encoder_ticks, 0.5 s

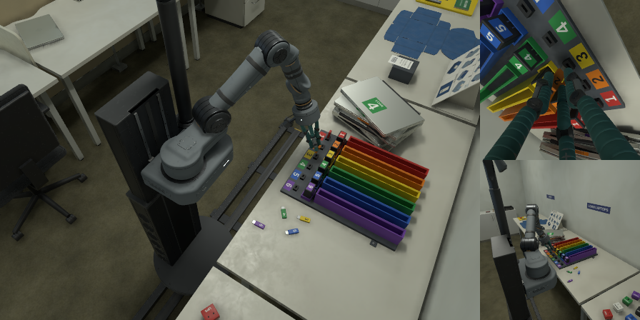R joints -86 23 44 110 -66 31 13, 360 469 93, 42 -2 -91, -90 -9 -42, 21. Torso joints 796. Base. Camera 591 -477 1192, -33 51 -79, 84 54 0
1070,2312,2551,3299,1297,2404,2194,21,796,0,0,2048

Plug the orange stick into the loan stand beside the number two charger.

991,2288,2695,3123,1131,2550,2393,0,796,0,0,2048
